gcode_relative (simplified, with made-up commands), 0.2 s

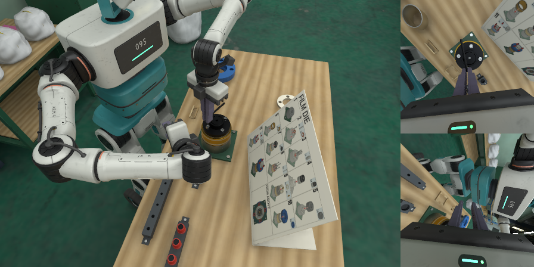R 369 -150 233, -75 43 -50, -44 25 87, 26. L 410 -1 176, 0 0 -100, 99 -15 0, 5. Base. Camera 734 -472 824, -37 49 -79, 82 58 -3

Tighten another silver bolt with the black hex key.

T2 G91 G1 X0.8 Y0.6 Z0.2 A-0.1 B0.2 C21.4 S0.0
